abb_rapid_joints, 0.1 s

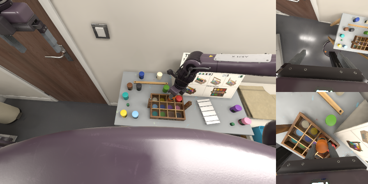R joints 91 48 -120 105 -61 -7 -75, 427 -226 106, 0 0 -100, 65 -76 0, 40. L joints -9 139 22 109 -77 47 129, 420 333 473, 0 0 -100, 0 -100 0, 110. Torso joints 886. Base. Head 0 62. Camera 120 0 727, 47 0 -88, 0 -100 0
T_ROB_R: MoveAbsJ [90.8,47.6,-120.1,104.8,-61.1,-6.8,-75.4], vmax, fine, tool0;
T_ROB_R: g_MoveTo 40.1;
T_ROB_L: MoveAbsJ [-9.4,139.0,22.3,108.6,-77.2,47.3,128.6], vmax, fine, tool0;
T_ROB_L: g_MoveTo 110.0;
Set_torso [885.7];
Set_base [0.0,0.0,0.0];
Set_head [0.0,62.0];

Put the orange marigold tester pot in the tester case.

T_ROB_R: MoveAbsJ [90.7,47.6,-120.1,104.7,-61.0,-6.9,-75.5], vmax, fine, tool0;
T_ROB_R: g_MoveTo 0.7;
T_ROB_L: MoveAbsJ [-9.5,139.0,22.3,108.5,-77.2,47.3,128.5], vmax, fine, tool0;
Set_base [0.0,-0.1,0.0];
Set_head [0.1,62.0];
